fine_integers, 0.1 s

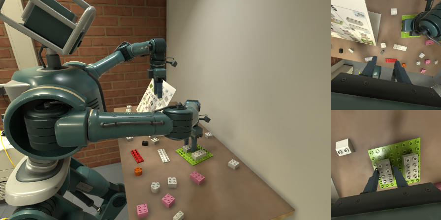R 526 -1 785, 1 0 -100, 28 -96 0, 40. L 397 102 1035, -1 0 -100, 0 -100 0, 49. Base. Camera 191 -659 1287, 28 88 -39, 95 -30 0
52598,-71,78523,-31096,-4383,-84,4034,39710,10179,103490,-31381,-2,88,4889,0,0,0

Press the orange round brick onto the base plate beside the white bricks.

52600,-68,78723,-31116,-4380,-45,4034,39708,10180,103464,-31380,0,92,4889,7,2,0
